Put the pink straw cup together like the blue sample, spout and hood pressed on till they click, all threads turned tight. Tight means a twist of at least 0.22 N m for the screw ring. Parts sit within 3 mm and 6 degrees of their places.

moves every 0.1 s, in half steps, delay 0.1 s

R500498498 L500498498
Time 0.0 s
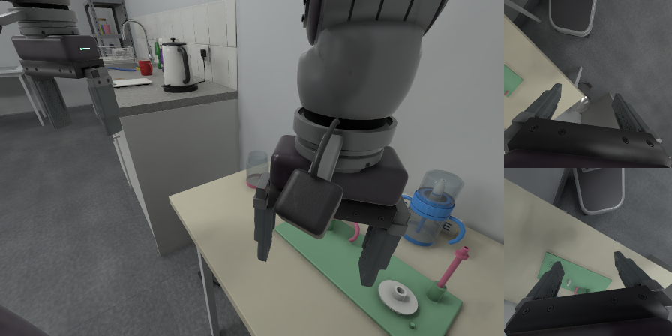C530 R515554289500600499404500529094e512429274 L432535340500600500404500529094e423424298

B502502500
B507508500
B513516500
B520525500
B526532500
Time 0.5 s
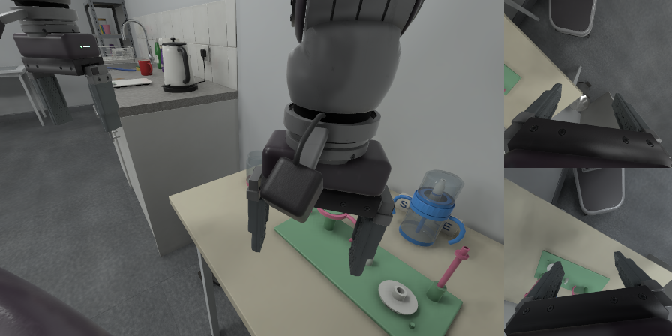C530 R512554293499600499404500529094e510429277 L430534345500600501404500529094e420424302

B531538501
B535543501
B539547500
B541549500
B542551501
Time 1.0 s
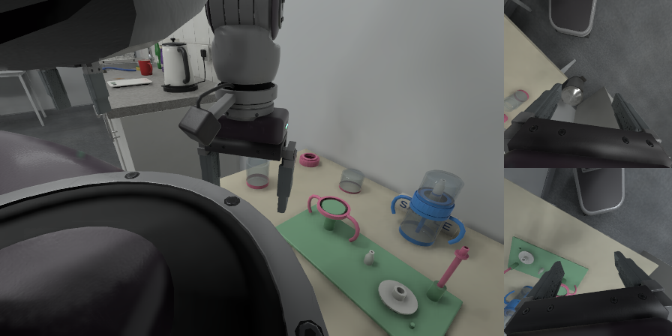C530 R495554319500600499404500529094e494429300 L412534370500600500404500529094e405424324

B543552501
B541550500
B539547500
B536543500
B531539501
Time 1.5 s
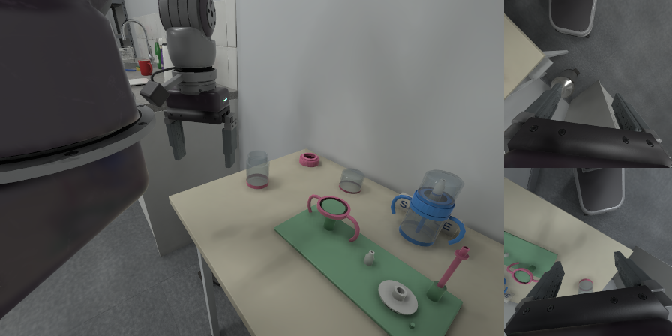C530 R475554348500600499404500528094e474429330 L392535400500600500404500529094e385423354

B526533501
B521526500
B515518500
B508510500
hold
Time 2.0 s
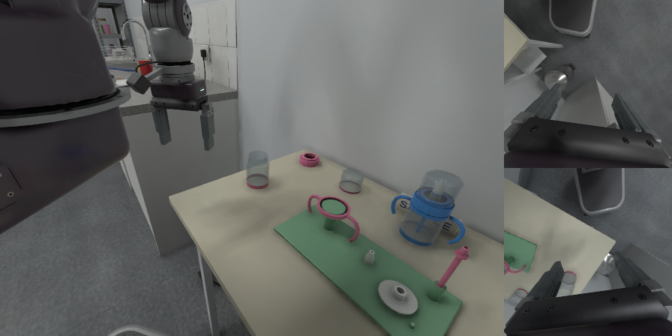C530 R464554364500600499404500528094e462429348 L381535415501600500404500528094e372423371

hold
hold
hold
hold
R498500502
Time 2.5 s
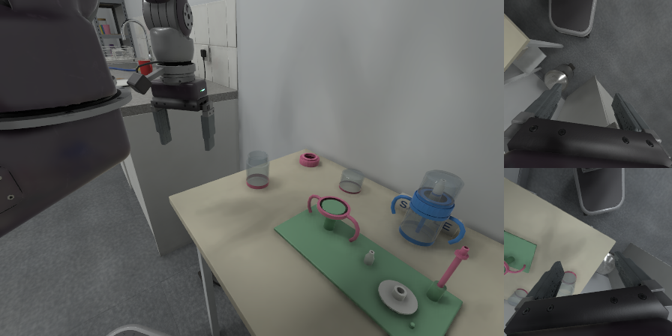C530 R464554364500600499404500528094e462429348 L382534415500600500404500528094e372424372

hold
hold
hold
hold
R500502500 L500502500
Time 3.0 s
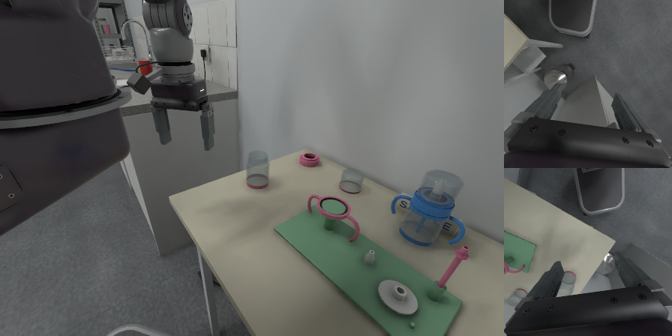C530 R464554364500600499404500528094e461429349 L381534415500600500404500528094e372423372

R500516500e500516500 L500516498e500516500
R500532498e500534498 L498532498e500534500
R499540496e500542500 L498540498e500542500
R498540498e500542502 L500540498e500542500
R500534498e498536498 L500534498e500538498
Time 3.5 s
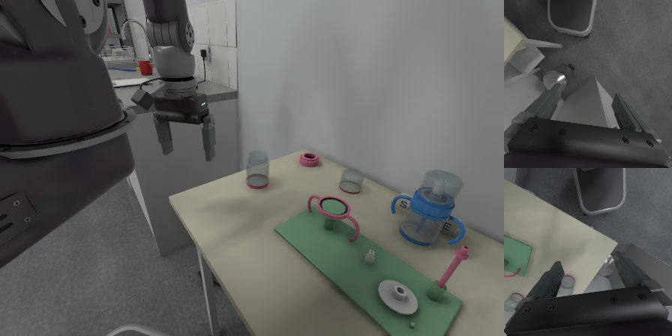C530 R464562364500600499404500528094e462435349 L381542415500600500404500528094e372430373

R500518498e499522496 L500518498e498522498
hold
hold
hold
hold
R528502492500494500490 L518496518515528497490
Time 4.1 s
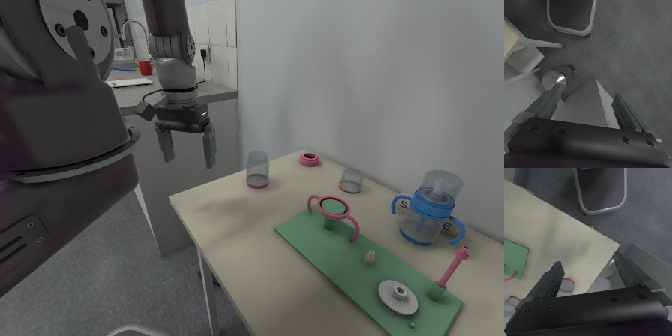C530 R464565364500600499404500528094e461440348 L381546415500600500404500529094e372435372

R560504487500488500500 L538494539531556497500
R584508480500480500500 L550488544539570500500
R599512477500474498500 L552486542542576505500
R606514476500470498500 L559492548541580509500
R606514476500468498500 L566504555541580511500
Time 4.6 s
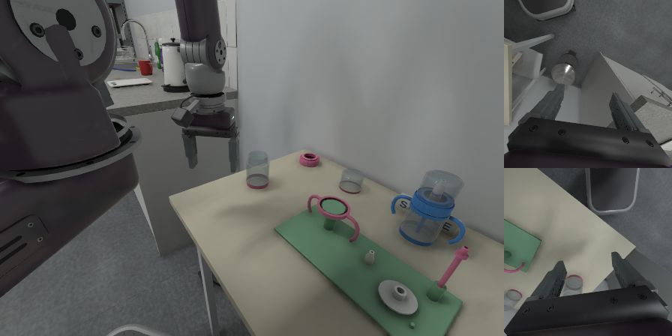C530 R480567361499600499401499515084e474442347 L391544424506597525429486569084e375434369

R601512477500468498500 L570512552541576511500
R595512478501468496500 L574512545541570511500
R591512477501468496500 L577514533540568513500
R589512477498468498500 L580516526540568513500
R593512478498468498500 L587518521542568513500
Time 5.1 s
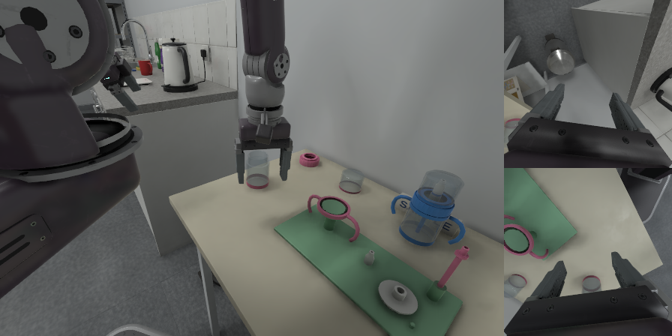C530 R507572355499600500401499485084e493447341 L410547438521584550490451587084e379447367

R599514479498468498500 L597524515546570516500
R599514477500470498500 L597526505548570515500
R587514478501474496500 L588522493544564512500
R578512480501478496500 L579520487543556511500
R571510483498482498500 L585526478546558512500e533540520
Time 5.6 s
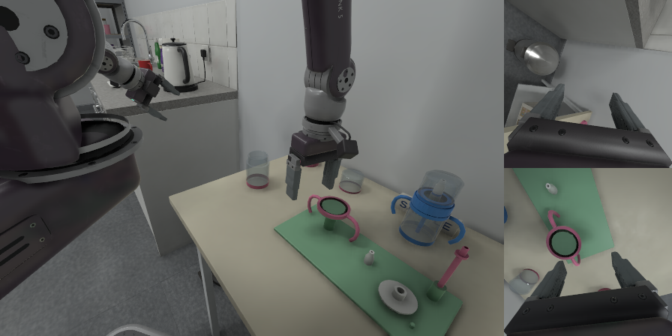C530 R532576350499600500409499458084e507455335 L436553441546566560545425549084e382470362

R565508486498484498500 L596532466553564512500e547538529
R543504489500490498500 L599536452559566511500e551542530
R517500496 L596538437561566510500e553550528
Re502502500 L588538425564566506500e546564516
L581542411567564505500
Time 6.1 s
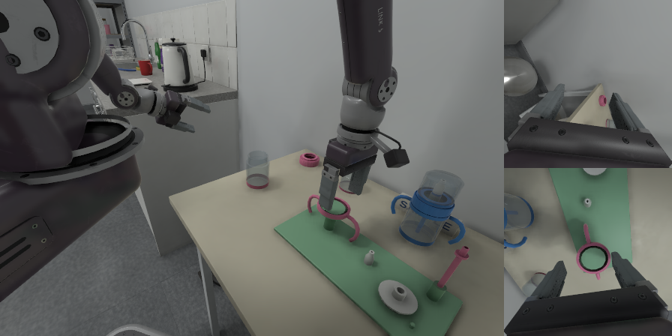C530 R546578348499600500415500448084e514460332 L462562431572545553563426476084e394481369

L571542403567562501500
L564544395568562499500
L552548395568558497500
L537552398566554496500
Re504502501 L522554421558546498500e504580493
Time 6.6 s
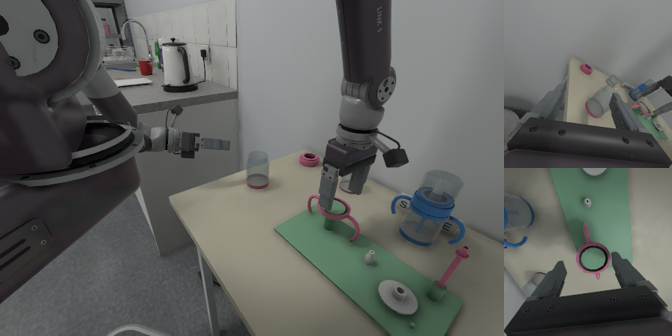C530 R546578348500600500415500448084e514460332 L482575406594521525531466411084e402503367

Re506500501 L512554447544536504500e500566498
L504538472528522504500
L498516489512508503500
hold
hold
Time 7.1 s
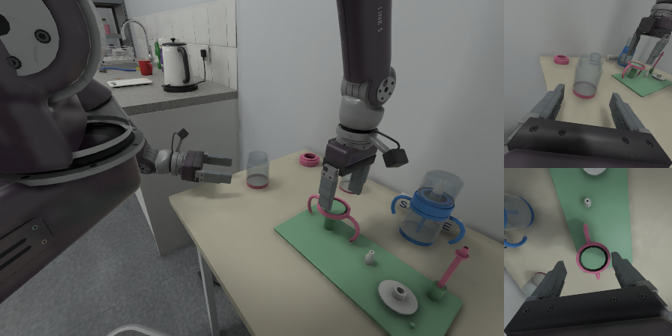C530 R546578348500600500415500448084e514460332 L486586394598517506506500400084e402517366

hold
L498498500
R496496499 L496496499
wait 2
R498496498
hold
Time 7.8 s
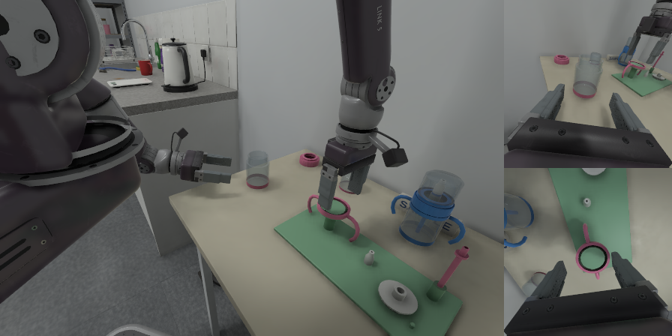C530 R546578347500600500415500448084e514460332 L486585394598518506506500400084e402516366

hold
R490508498
R482520498
R484526498
R492528498
R497520497
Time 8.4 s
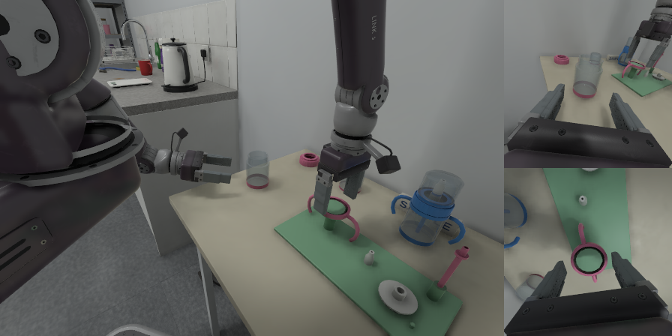C530 R543582347500600500415500448084e515462333 L486585394598518506506500400084e402516366

hold
hold
hold
hold
R498498500498500500476
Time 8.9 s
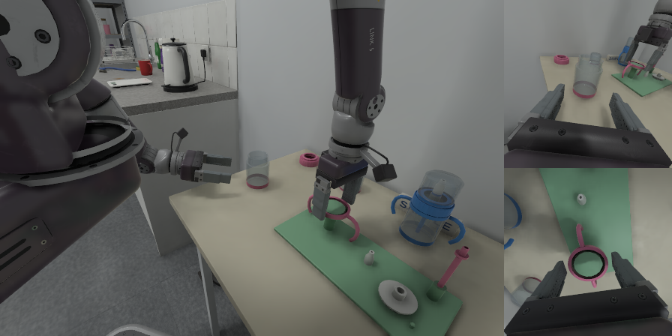C530 R543585347500600500415500448084e516464333 L486585394598518506506500400084e402516366

hold
hold
hold
R496490499502498500500
R496466499502494500500
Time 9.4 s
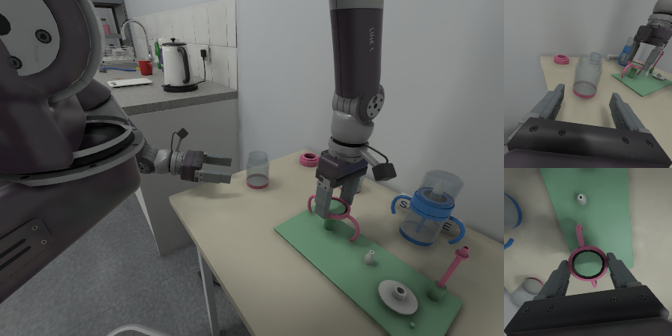C530 R543585347500600499415500448069e516464334 L486586394598518506506500400084e402516366

R496438501500490500500
R486416507500482500500
R474408515500474500500
R459412526500468500500
R447424537500466502500
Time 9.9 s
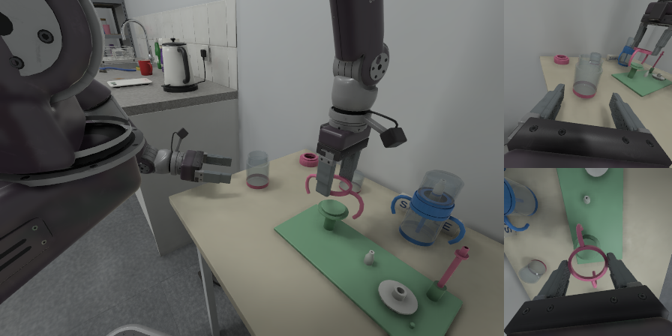C530 R541568349501600500423501436069e508451331 L486585394598517506506500400084e402516366

R436442549500462502500
R429460560500460502500
R429480570500460502500
R432496577500460502500
R439510581502460500500
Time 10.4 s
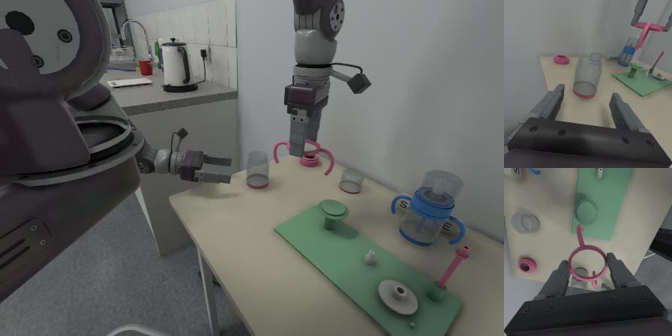C530 R524555363500600500450500414069e493441337 L486585394598517506506500400084e402517366

R445520584502460500500
R452532586502462500500
R461542584502466500500
R466552581502468500500
R473556568502472500500
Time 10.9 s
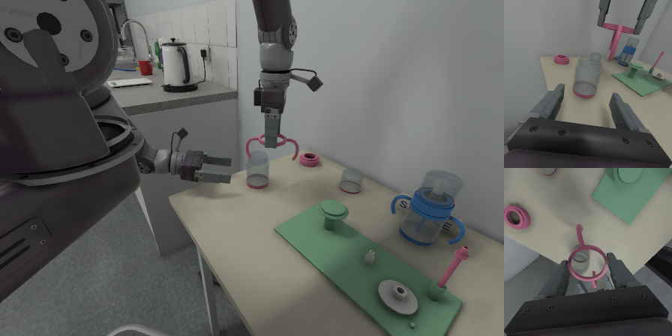C530 R511562385500600499483499401069e487448352 L486586394598518506506500400084e402516366

R484554544502482500500
R491544521502490500500
R494524507
hold
hold
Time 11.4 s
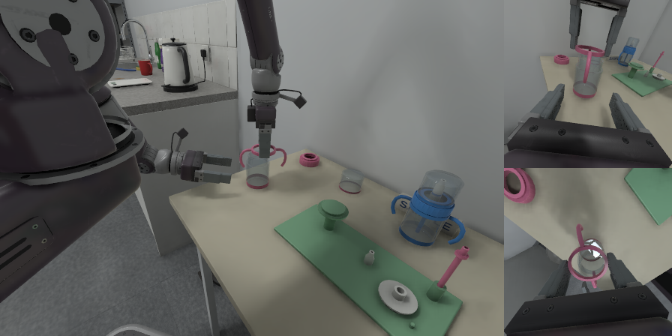C530 R508574396499600500498500400069e487459361 L486586394598518506506500400084e402516366

hold
R497500497
R493500496
R491500496
R489500495
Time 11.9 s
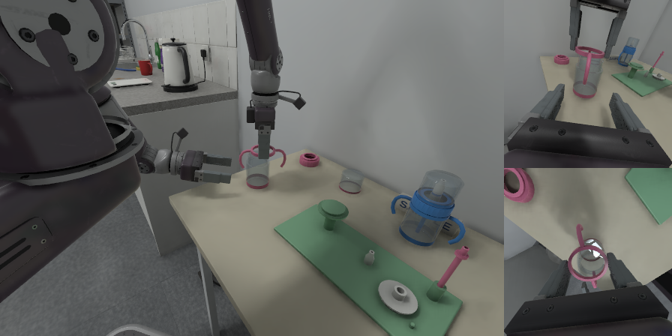C530 R507574396499600500498500400069e487459361 L486586394598518506506500400084e402516366

R489502495
R491502496
R495502497
R497504497
R498506500
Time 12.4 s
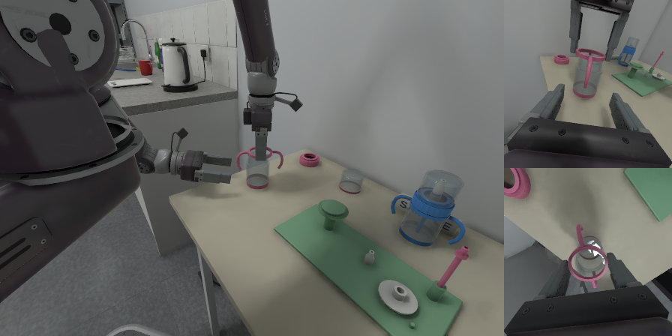C530 R505575395500600500498500400069e486459361 L486586394598518506506500400084e402516366

R498508500
R498498500
hold
hold
hold
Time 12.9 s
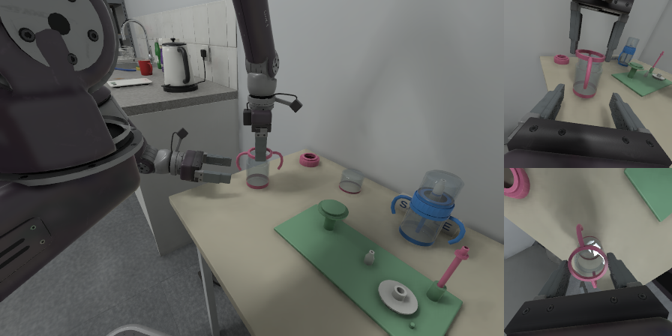C530 R505576395499600500498500400069e487460362 L486586394598518506506500400084e402517366

hold
hold
hold
R495496497
R491496496
R491496496
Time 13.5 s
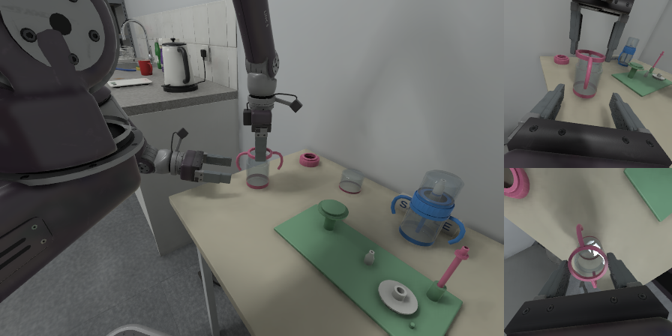C530 R505576395499600500498500400069e486459361 L486586394598518506506500400084e402516366

R493496496
R497500497
R497506497
R498508498
R498508500
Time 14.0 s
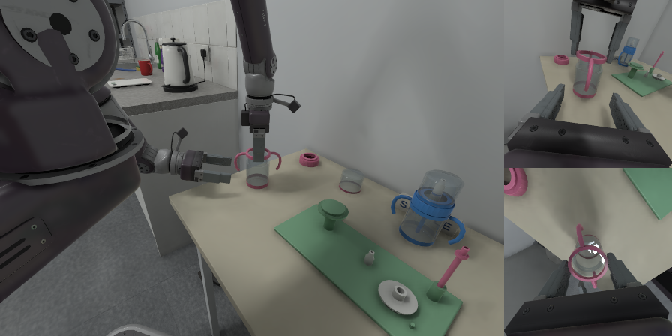C530 R504576394499600500498500400069e486459362 L486585394598518506506500400084e402516366

R498508500
R496508499
R497508497
R498508498
R498508500
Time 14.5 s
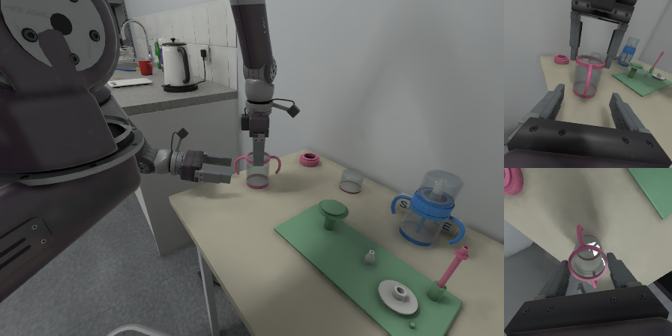C530 R504579394499600500498500400069e487461363 L486586394598518506506500400084e402516366

R498508500
R498506500
R498506500
R498498498
hold
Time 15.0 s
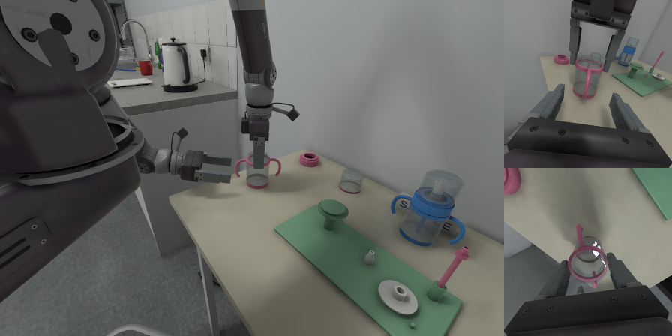C530 R504581394500600500498500400069e487463363 L486585394598518506506500400084e402516366

R498498500
hold
hold
hold
R497498497500500500513
hold
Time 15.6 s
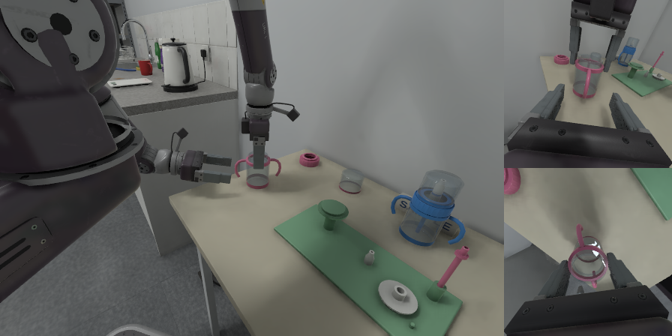C530 R504581394500600500498500400069e487463363 L486586394598518506506500400084e402516366

R498496500
R500474498
R502448492500502500500
R515436470500506500500
R531438443500508500500
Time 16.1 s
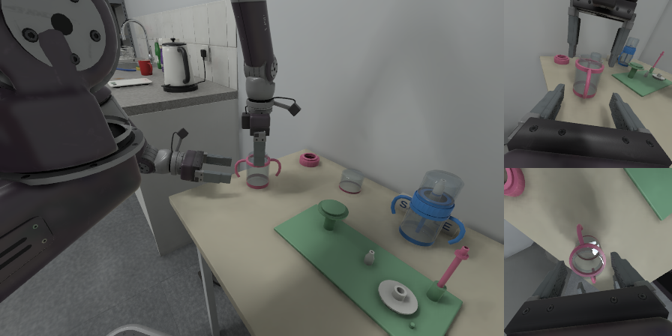C530 R504576394499600500497500400082e486459361 L486586394598518506506500400084e402516366

R546456422500508500500
R552478413498510500500
R553494409498512500500
R553504407498512500500
R553512407498512498500
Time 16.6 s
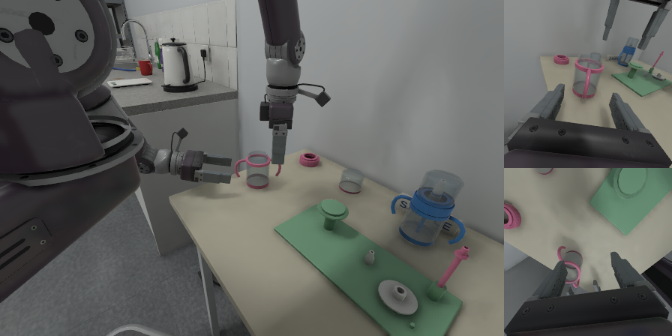C530 R516567374499600501488501401082e493449347 L486585394598518506506500400084e402516366

R553514407498512498500
R553518409498514500500
R553522409498514500500
R555524410498514498500
R553526409498514498500
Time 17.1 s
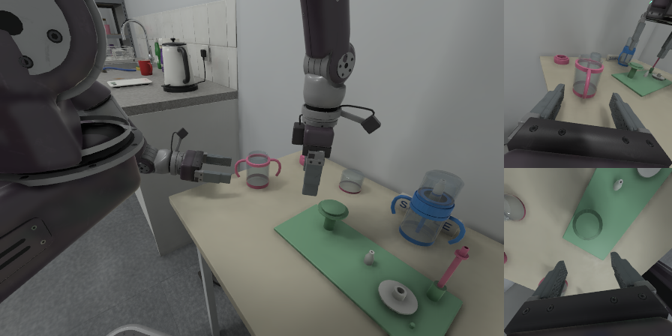C530 R531571350499600501477500403082e505451334 L486585394598518506506500400084e402516366

R551528409498512498500 L514498501
R553530409498512498500 L536500504
R552530411498512500500 L548502505502500500500
R550532411498512500500 L550502505
R551534409498510498500 L552498505
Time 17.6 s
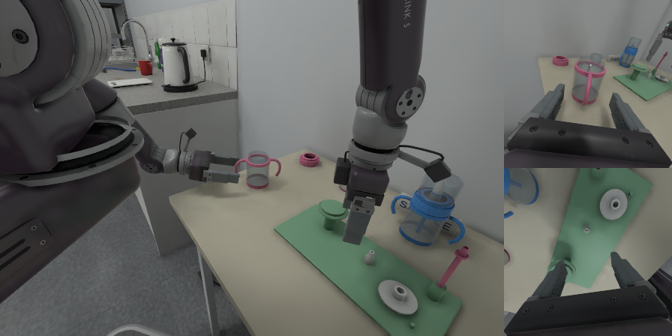C530 R546579327499600501466500406082e517458319 L493586394598518506506501400084e405519366

R550534413498510498500e521526468 L551498503e533514501
R544528424498508498500e531538452 L549498503e532514503
R534524438500506500500e524534458 L543498501e525514497
R519516461e514524474 L526496502
R505506485
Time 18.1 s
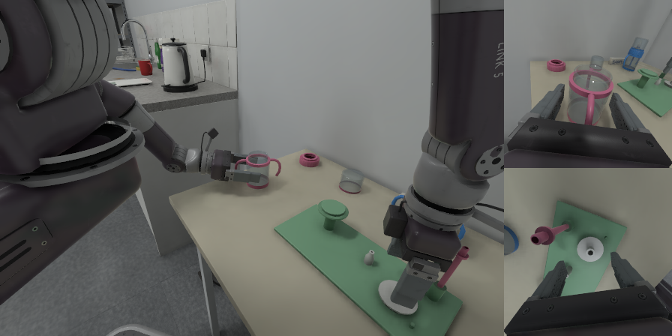C530 R558588306499600501458500409082e525468305 L507586396598517506506501400084e413524366

R499498496498500498500 L498496500
hold
R498498500500500500460 L498498498500500500478
R498510502500500500460
R497524503500500498471
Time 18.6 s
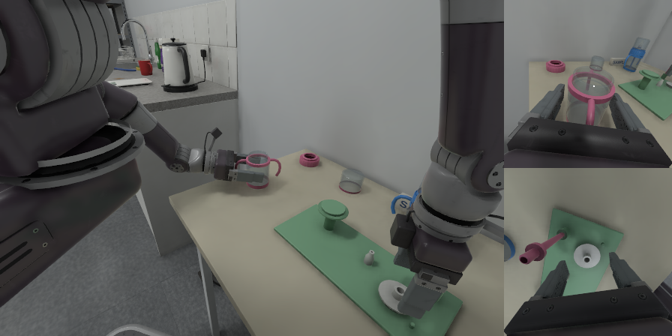C530 R559588305499600500458500409061e526469304 L508586396598518506506501400075e413524366

R497530503
R498528502
R496518499 L498498500500500498494
R496506499
hold
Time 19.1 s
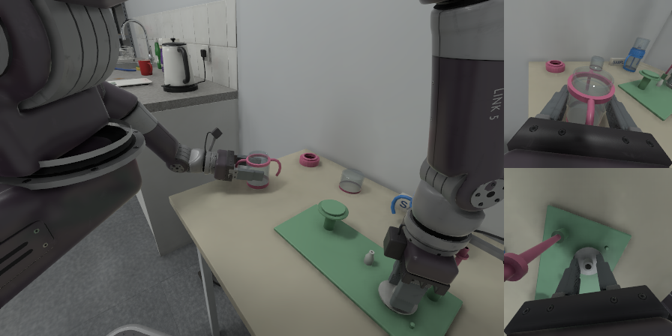C530 R559596305500600500458500409032e528475304 L508586396598517506506501400066e413524366

hold
R498498500500500500481
hold
hold
hold
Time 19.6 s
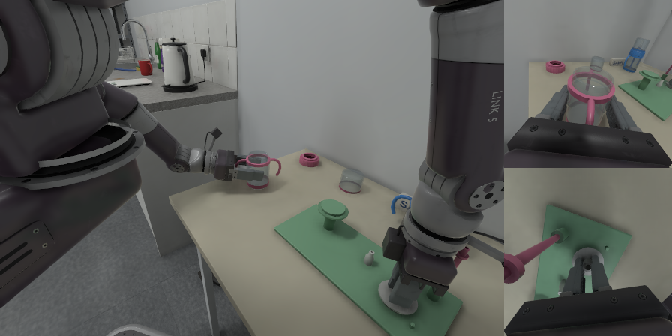C530 R559596305500600500458500409017e528475304 L508586396598517506506501400066e413525366

R498496500
R495476503500500500494
R492450510
R477436532500498500500
R463436555500496500500 L496498499
R453444572500494500500
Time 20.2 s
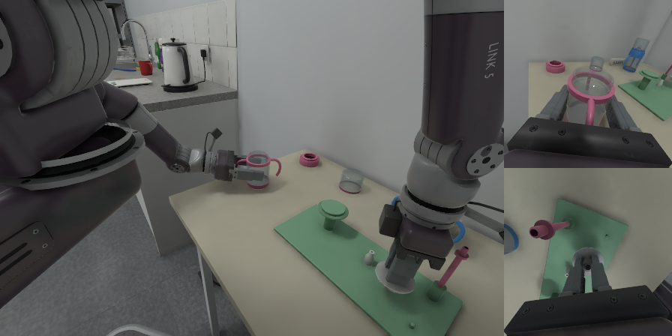C530 R556586310501600500459500409017e524467307 L508586396598517506506501400066e413525366

R449454581502494502500
R446464584502494502500
R444470586502494500500
R444474588502494500500
R444476588502494502500
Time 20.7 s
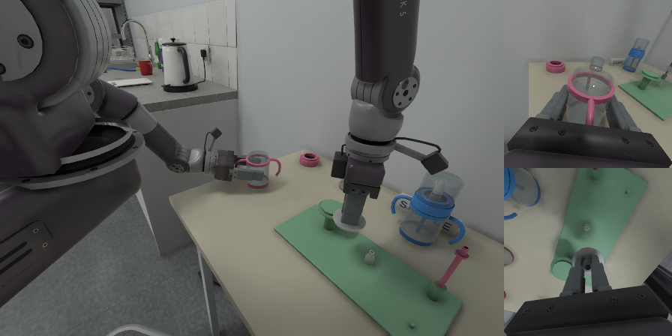C530 R542575332501600500464500407017e514455321 L508586396598517506506501400066e413525366

R444478588502492502500
R443480590502492500500
R443482590502494500500
R441484589502494500500
R441486589502494502500
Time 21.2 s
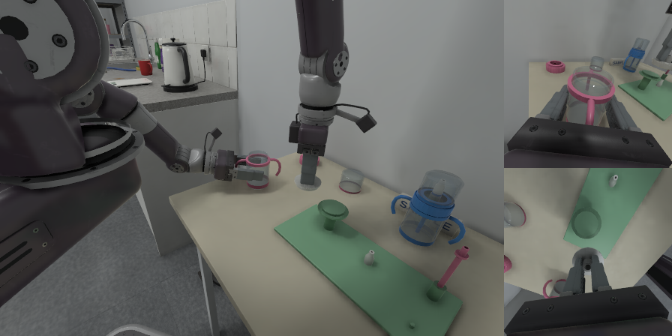C530 R527570356501600500470500405017e503450336 L508586396598517506506501400066e413525366

R443488590502494502500
R443492590502494500500
R441494589502494500500
R443496590502494500500
R444502586
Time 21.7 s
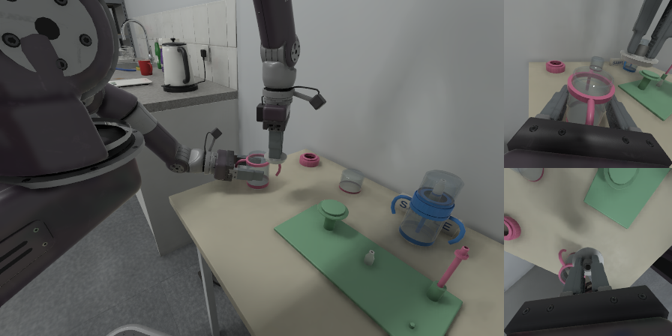C530 R512568380501600499475500403017e491450350 L508586396598517506506501400066e413525366

R453510572502496502500
R466518550
R482516527
hold
hold
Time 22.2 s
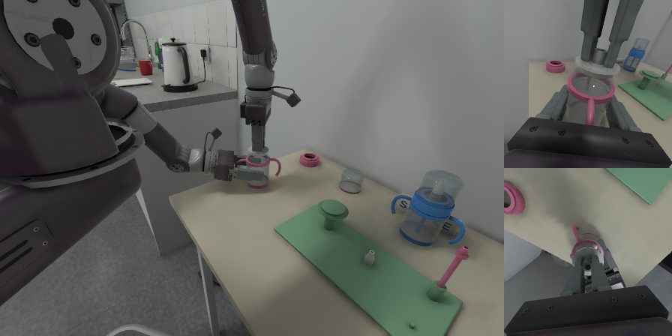C530 R504571394500600500477500403017e485456360 L508586396598517506506501400066e413524366

hold
hold
R496502499
R496506499
R498508500
R498508500
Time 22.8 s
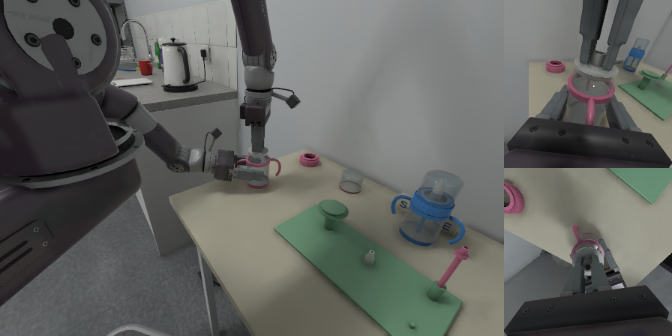C530 R503572394500600500477500403017e485456360 L508586396598517506506501400066e413524366

R496508499
R497506497
R498506498
R498506500
hold
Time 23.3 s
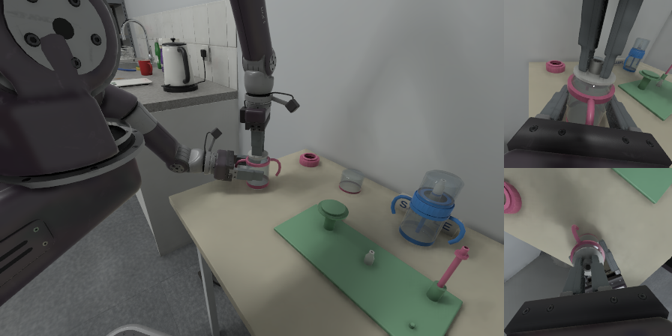C530 R503575394500600500477500403017e485458361 L508586396598517506506501400066e413524366

R498498500
hold
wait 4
R498498500500500500540
R498498500500500500540
R498498500500500500540
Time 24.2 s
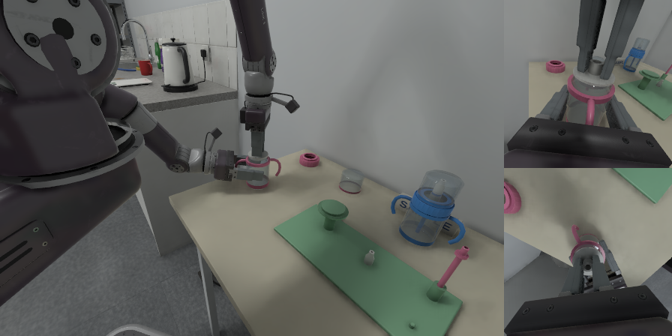C530 R503575394500600500477500403034e485458361 L508586396598517506506501400066e413524366

R498498498500500500528
hold
hold
R500486500500498498500
R503468503
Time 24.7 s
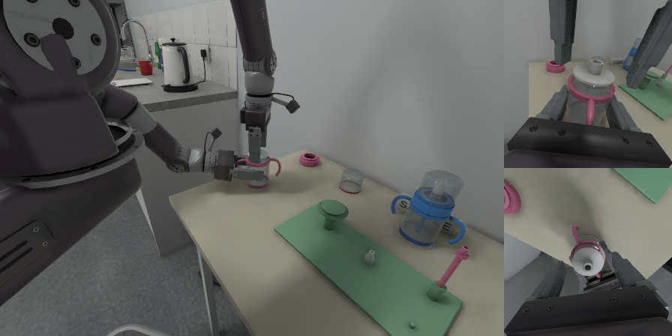C530 R504575394500600500477500403085e485459361 L508586396598517506506501400066e413524366

R519466515499492496500
R544484532498480491500
R565502547499470487500
R578514554500464482500
R582520557501460478500
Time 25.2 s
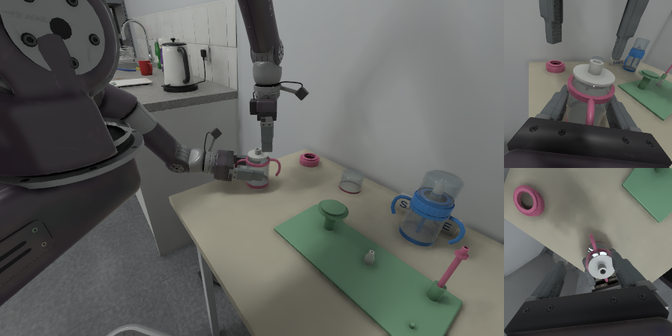C530 R513571401505600499492500400085e487460362 L508586396598517506506501400066e413524366

R582524557501456478500
R580526557505454477500
R579528559507454477500
R575532558507456479500
R573536557509458479500
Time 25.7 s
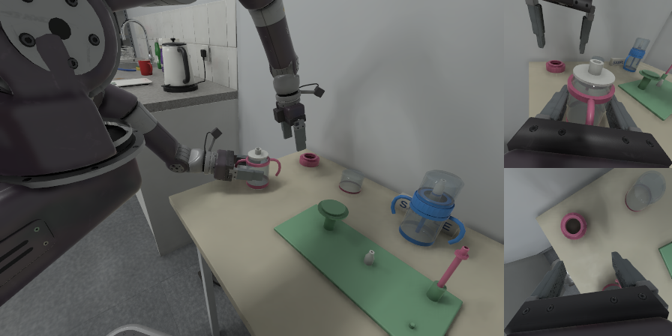C530 R535578417523597507532500405085e494477367 L508586396598517506506501400066e413524366

R563538549510466484500
R547538537509476488500
R528528523506484491500
hold
hold
